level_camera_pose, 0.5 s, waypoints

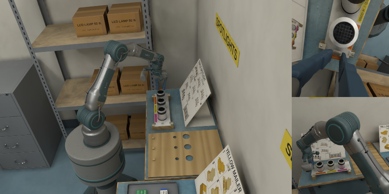R -15 1095 1553, -2 100 -1, -100 -2 1, 23. Base. Camera 1183, -6 60 80, 99 10 0
R496774638498600499400498501023 B500500500

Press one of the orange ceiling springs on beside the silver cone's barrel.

R496778638498600499400498501000
